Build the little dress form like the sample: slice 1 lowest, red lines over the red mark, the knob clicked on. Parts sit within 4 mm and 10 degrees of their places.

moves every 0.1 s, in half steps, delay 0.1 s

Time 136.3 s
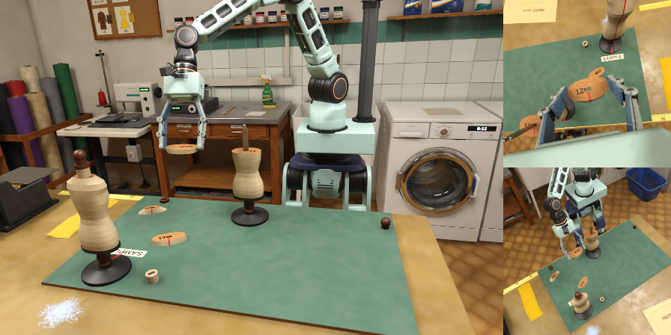C521 R457561472493588454401500515088e535466540

R598432492500510497500
R604444495501510499500
R607458505501510499500
R595482525
R577504541500502497500
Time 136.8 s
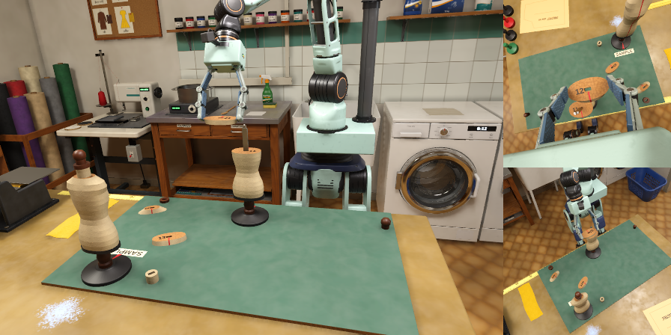C521 R485544471488589455403499525088e559456556

R547514541
R521514532
R505508517
R500504506
hold
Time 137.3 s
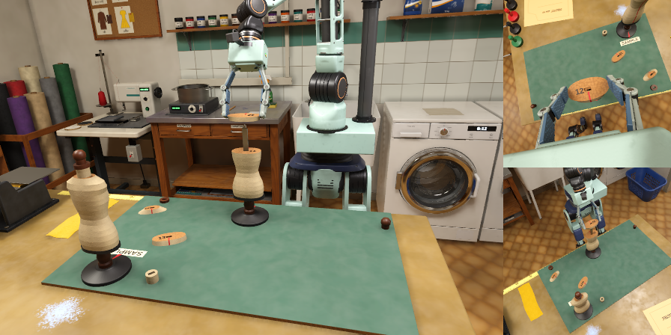C521 R497546480488589455403500526088e567455566

hold
R500510500
R499520501
R497526500
R499524499
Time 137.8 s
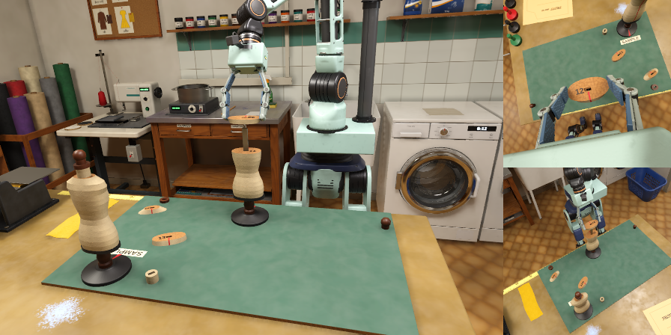C521 R496548480489589456403500526088e567455565

R501516499
R503508500
R503504500
R501502499
R501502499
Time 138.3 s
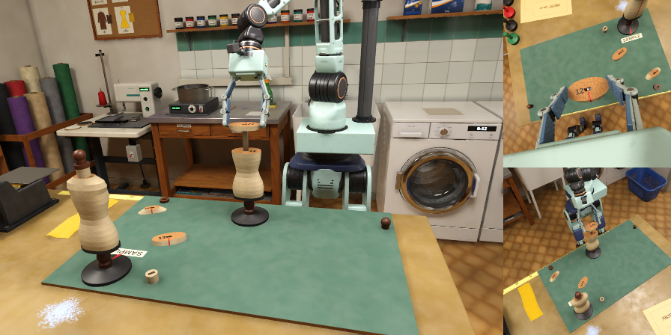C521 R497552480489589456403500526088e566455564

R499504499
hold
hold
hold
R500514500
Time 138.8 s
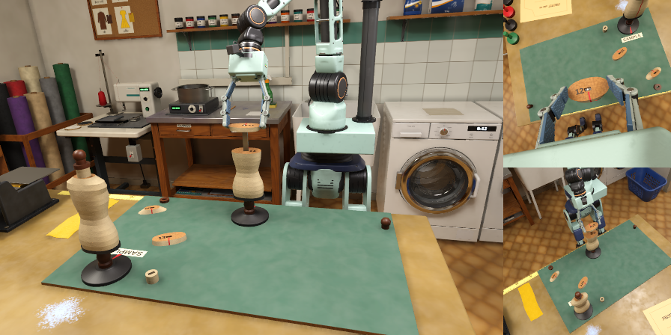C521 R497553480489589456403501526088e565455564

R500530500
R500552500
R500562500
R500552500
R500534500
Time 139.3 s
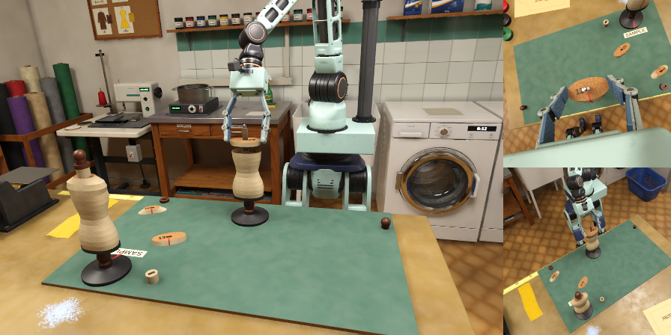C521 R497564480489589455403501526088e562456560

R500520500
R500508500500500500519
R500502500
hold
hold
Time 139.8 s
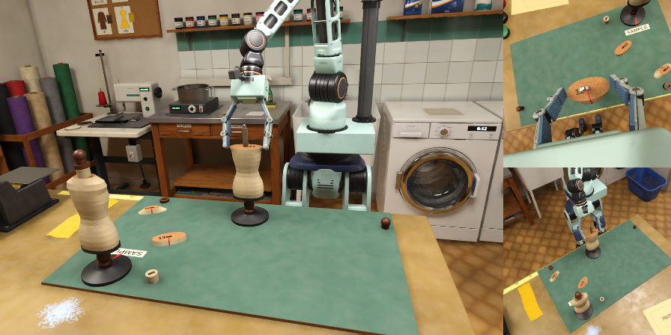C521 R497568480489589455403501526107e560456558

hold
hold
R500482500
R497464497
R484458477
R466466453
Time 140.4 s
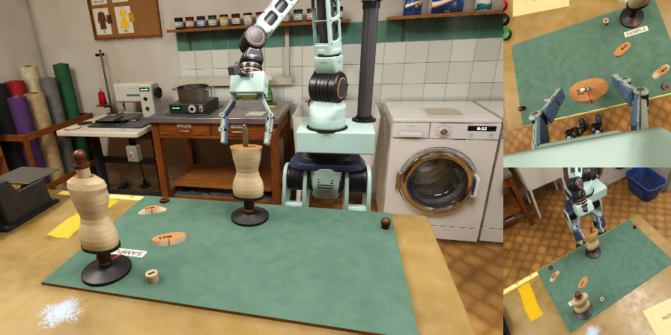C521 R496563479489589455403501526107e561456559

R441490432500498500500
R422518425500494500500
R413544433500486500500
R411562446499478501500
R411574461499476501500
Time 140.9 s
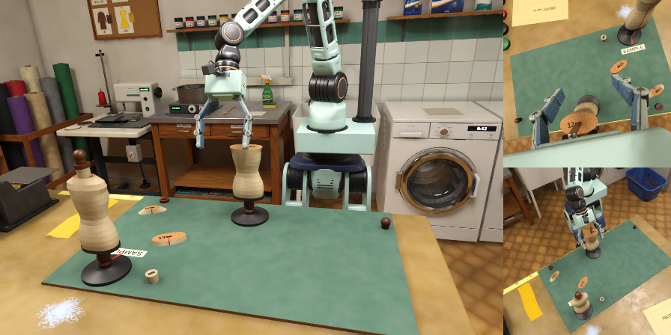C521 R480564463492589456402501520107e547461542

R412582471499474501500
R418586477497474503500
R421590485497476503500
R427594491497474500500
R431598492497474500500
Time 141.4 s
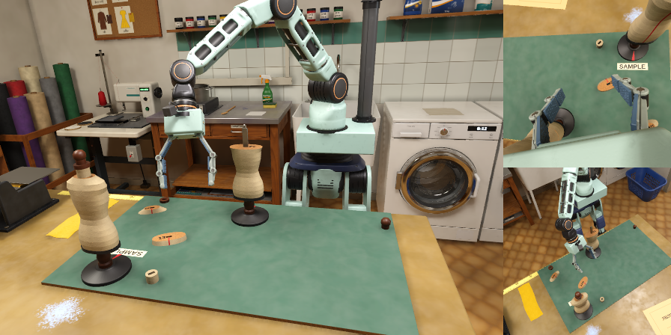C521 R457587455503589455400501496107e520480527

R439600495499480501500
R456590496499488501500
R473570497499494501500
R487544498
R497520500
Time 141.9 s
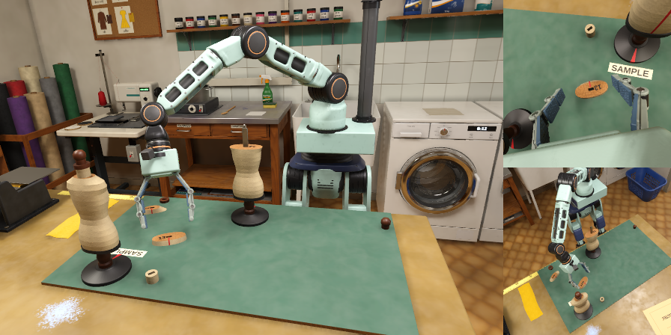C521 R443611454512589455402503480107e501504523

hold
hold
R500500500
R500504500
R500514500
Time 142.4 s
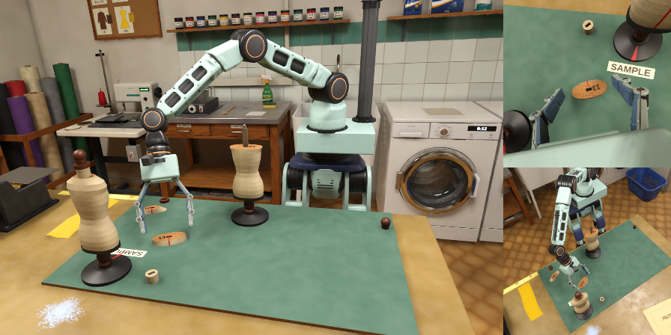C521 R443614453511588455402502480107e500506523

R500524500
R500526500
R500524500
R500514500
hold
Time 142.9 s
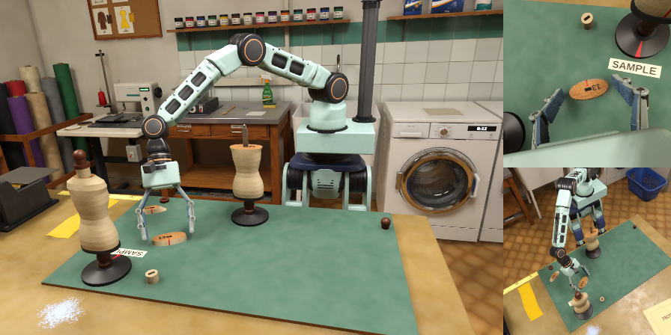C521 R443619453511588455402502480107e499509522

hold
R500500500500502500472
hold
hold
hold
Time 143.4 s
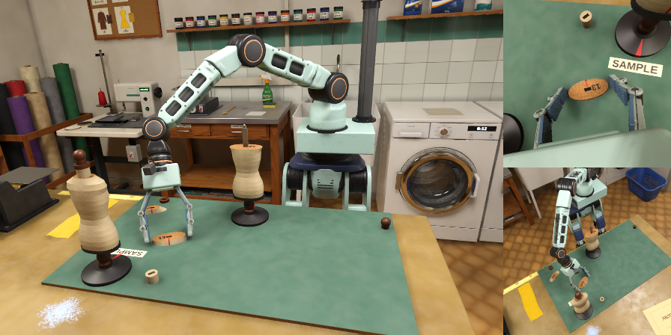C521 R443620453510588455402502481088e499509522

hold
hold
hold
hold
R500480500
R501454504
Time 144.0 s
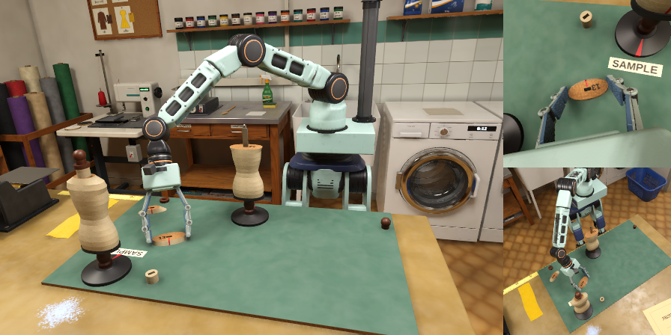C521 R443618453510588454402502481087e499508522

R509422519
R518400532
R527390545e547414531
R533392551
R537392553
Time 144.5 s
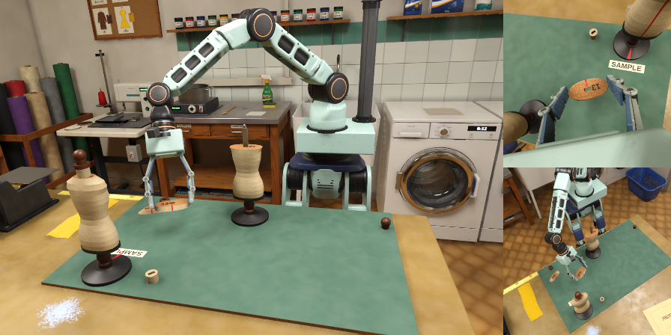C521 R447595461509588454402501481087e507492528

R538394554
R541396554501504499500
R541404552500514497500
R535420541500534497500
R527436533500550497500
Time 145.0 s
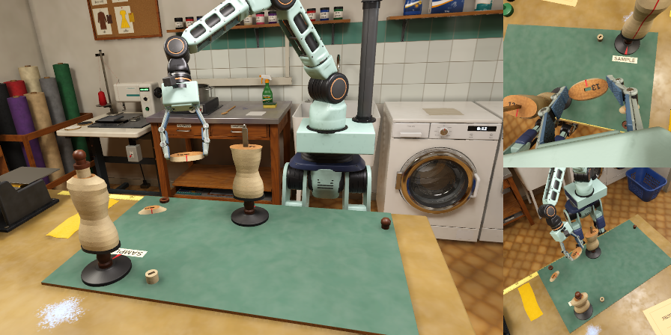C521 R458567476506588453401501490087e525471540

R523450522500558500500
R517460519500560500500
R517462519501562499500
R518462516501562499500
R518464516500562500500
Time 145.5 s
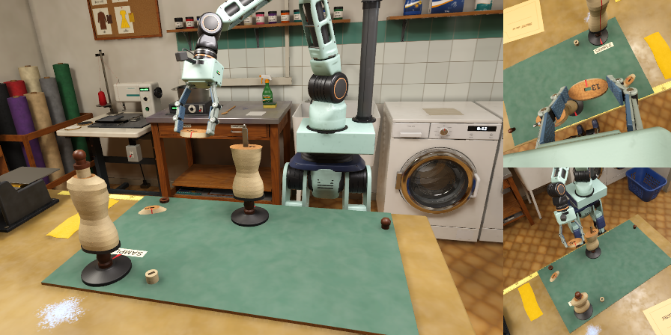C521 R463555482480588458411501545087e547460549

R519464518499562499500
R520464517499562499500
R522464515500564497500
R521466514501564499500
R521464514500564500500
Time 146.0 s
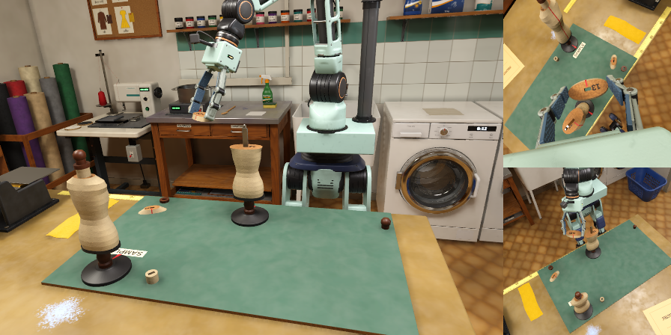C521 R469544487458588479456501590087e561456558

R522464512500564500500
R523464514500564500500
R525468513500562500500
R528468510499562499500
R529468509500562497500
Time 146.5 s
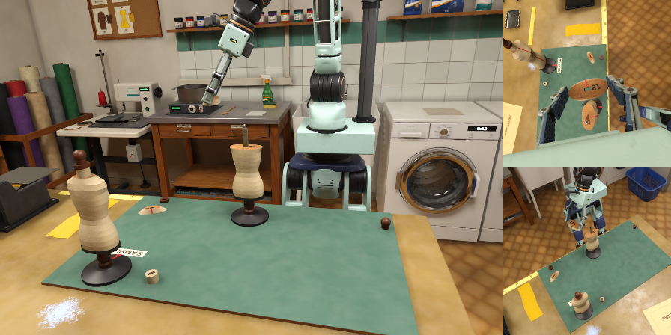C521 R475534490452588503508501600087e562456556

R531470507501564499500
R532472503501562499500
R534474502500562500500
R537478499500562500500
R541482495501564499500
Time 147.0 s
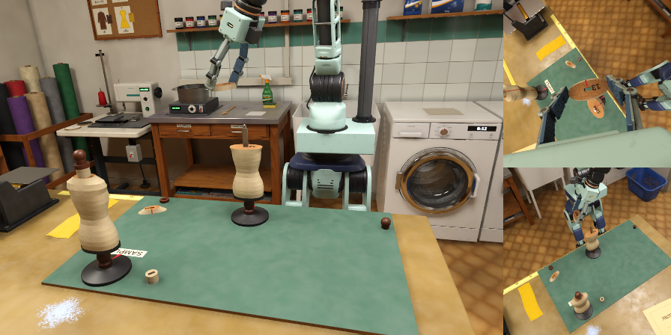C521 R484526491462588529562501578087e560458546

R540496488501562499500
R539510484500562500500
R531522483500562500500
R522532480500562500500
R514540479499560499500
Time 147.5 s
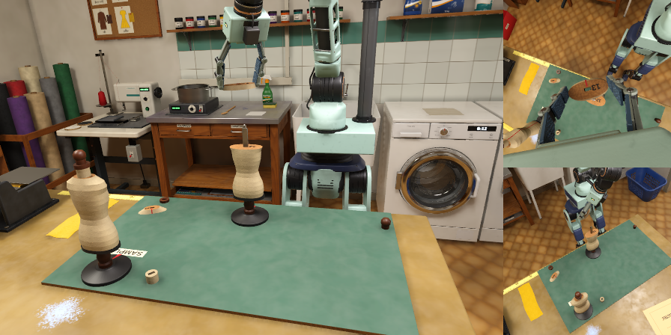C521 R494527487485588545596501529087e555464530

R509546481499560499500
R505556479500558500500
R503564476500550500500
R501556480500532500500
R499540487497514500500
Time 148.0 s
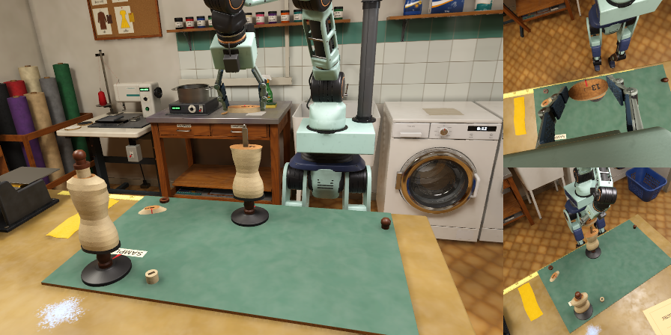C521 R496542482510587547597501478087e547473516

R499518493
R500504497500500500500
R500500500
hold
hold
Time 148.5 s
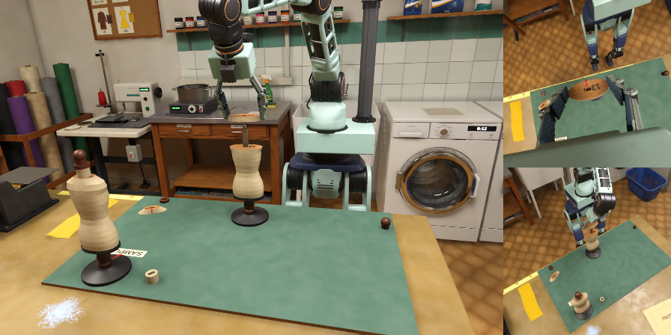C521 R496546480512588547597501474087e545476514

R499510501
R499520501
R499526501
R500524500499500501500
R501516499
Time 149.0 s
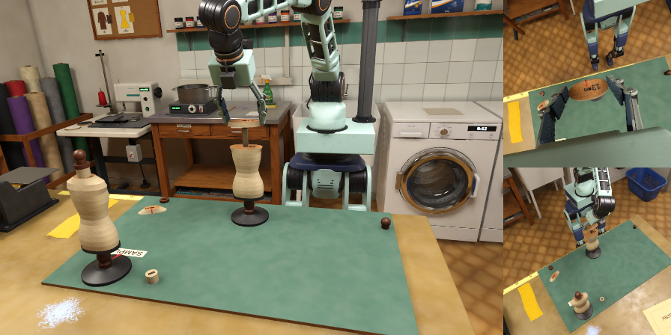C521 R496550481512588547597501474087e545476514

R501508499
hold
R503502500
R500502500
R500502500
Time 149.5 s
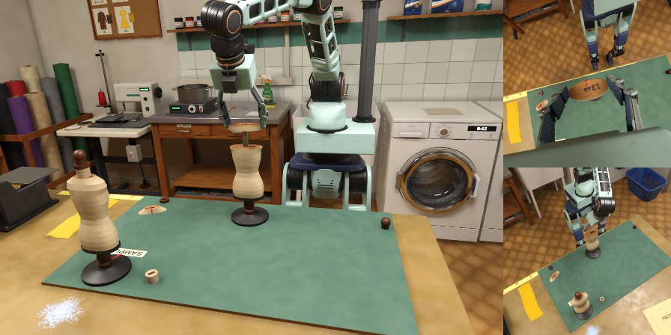C521 R496552480511588546597501474087e546476513

R500502500
hold
hold
R500512500
R500526500
R500542500
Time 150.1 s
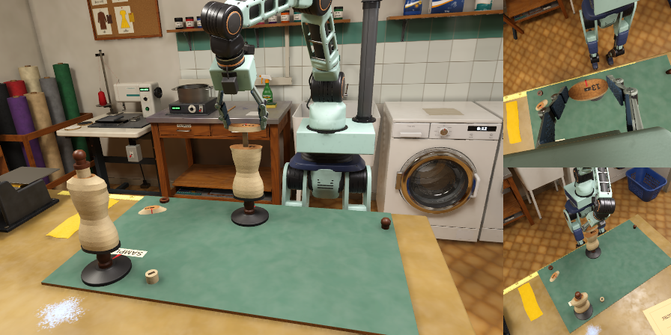C521 R496554480511588546597501474087e545476513

R500550500
R500542500
R500526500
R500514500
R500508500500500500520
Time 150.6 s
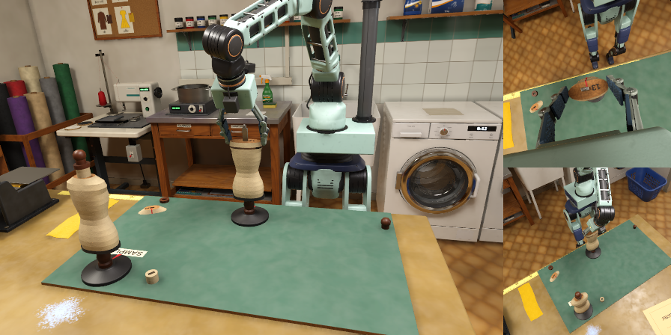C521 R496564480511588546597501474087e545478511

hold
hold
hold
hold
hold
R497490484
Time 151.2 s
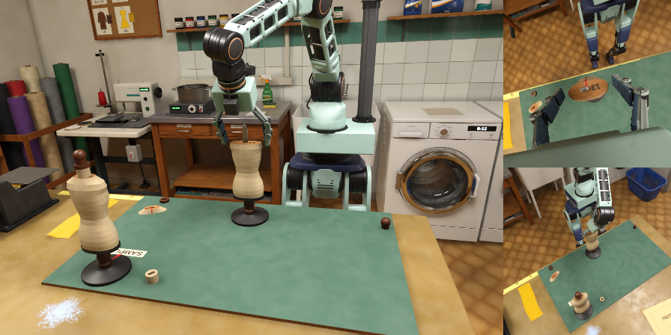C521 R496565480511588546597501474107e545478511

R488478465500498500500
R465468446497490500500
R441464437496478501500
R417474453491462502500
R402492475487450501500
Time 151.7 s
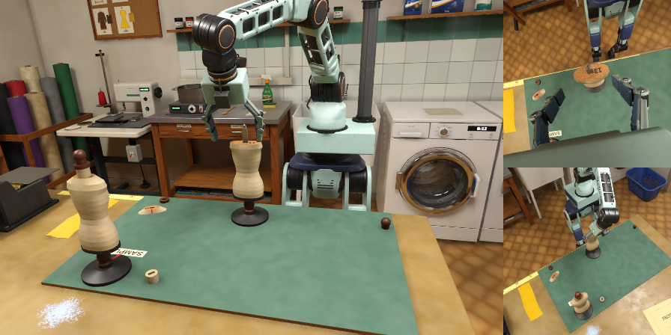C521 R487558468506589545599501486107e538488504

R397504496484442501500
R398516509485440498490
R406524518485440498500
R410532525485440498481
R415538531486440496500
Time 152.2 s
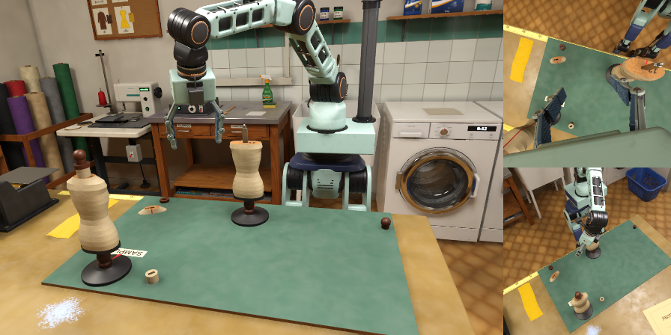C521 R463561468489594532594499534097e532487508

R422544536488440492483e461484549
R427552539489440491500
R431558543489442491482
R443562544491442490500
R448566547492440488485
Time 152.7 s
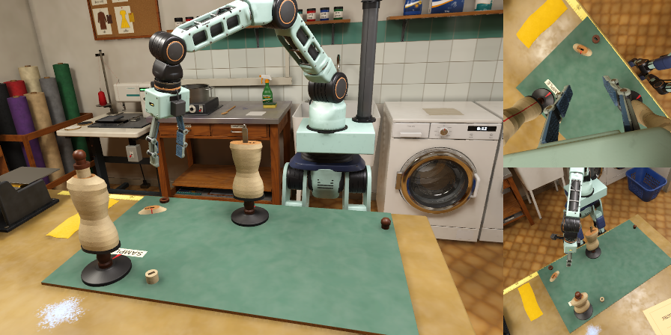C521 R442574478484598513561499579069e521484521

R451570547494442487500
R458574546496442487500
R462580545498442486500
R459584545498442486500
R458588540501452489500
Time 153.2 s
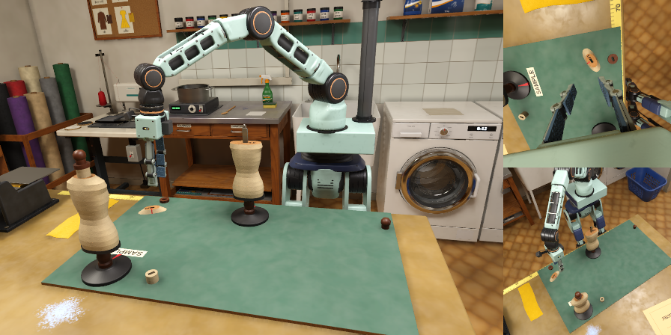C521 R429594490494600501510499600054e504493531

R462584532502468493500
R471564518500482497500
R480540507
R490516501
hold
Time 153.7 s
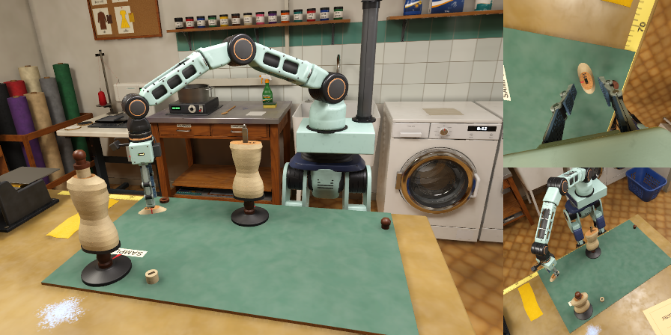C521 R420613498501600500483500599054e492510534

R499500499500500500500
R500500500
hold
R500502500
R500512500
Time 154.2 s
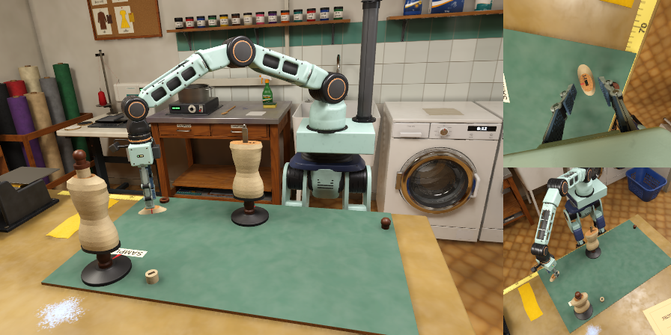C521 R420613497501600500483500599054e492511534

R500522500
R500526500
R500524500
R500514500
hold
